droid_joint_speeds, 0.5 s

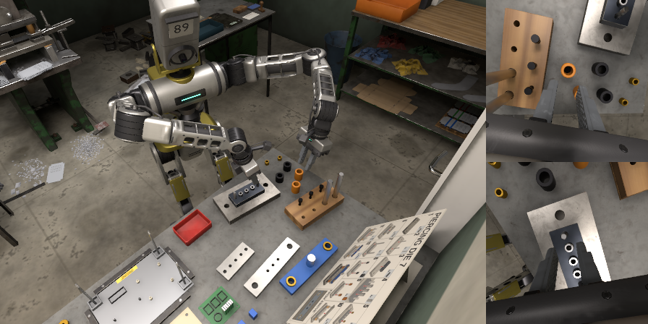R joints 116 6 -118 92 -58 52 -17, 416 74 108, 1 27 -96, 100 -3 0, 27. L joints 108 54 -106 92 -68 80 -52, 480 246 142, 1 -26 -97, -100 -6 0, 27. Torso joints 387. Base. Camera 1025 -283 935, -61 32 -73, 50 87 -3

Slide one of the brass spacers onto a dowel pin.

[0.05, 0.01, 0.01, 0.00, 0.06, 0.03, -0.02, 0.76, 0.00, 0.00, 0.00, 0.00, 0.00, 0.00, 0.00, 0.76, 0.000, 0.000, 0.000, 0.003]
